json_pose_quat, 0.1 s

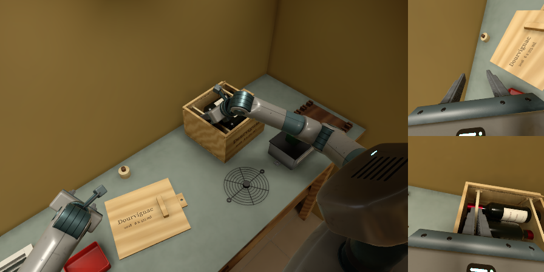R 769 -299 136, 71 5 -71, 7 -100 0, 8. L 703 268 184, 68 -18 -71, -71 -37 -60, 63. Base. Camera 84 285 989, 52 -44 -73, -66 -75 -2
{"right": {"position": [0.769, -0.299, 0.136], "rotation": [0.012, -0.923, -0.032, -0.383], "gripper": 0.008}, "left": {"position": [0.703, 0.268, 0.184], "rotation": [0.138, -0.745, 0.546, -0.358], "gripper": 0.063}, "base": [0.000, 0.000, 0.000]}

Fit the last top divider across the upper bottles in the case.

{"right": {"gripper": 0.022}}
